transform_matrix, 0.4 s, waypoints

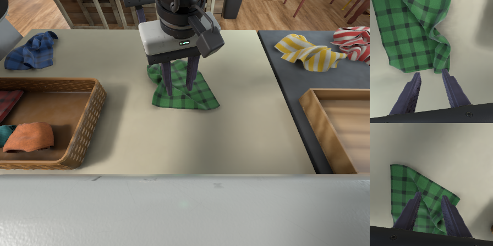R 413 15 855, 13 5 -99, -32 95 0, 44. L 585 85 864, 0 0 -100, -34 94 0, 46. Base. Head 0 60. Camera 137 0 1145, 50 0 -87, 0 -100 0
right matrix: -0.939 -0.318 0.128 0.413 -0.315 0.948 0.045 0.015 -0.136 0.002 -0.991 0.855; gripper: 0.044
left matrix: -0.940 -0.340 0.000 0.585 -0.340 0.940 0.002 0.085 -0.001 0.002 -1.000 0.864; gripper: 0.046
base: 0.000 0.000 0.000
head: 0.000 1.046

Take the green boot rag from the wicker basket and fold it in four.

right matrix: -0.991 -0.120 0.063 0.412 -0.120 0.993 0.011 0.011 -0.064 0.003 -0.998 0.833
left matrix: -0.940 -0.341 0.000 0.582 -0.341 0.940 0.002 0.109 0.000 0.002 -1.000 0.842; gripper: 0.018
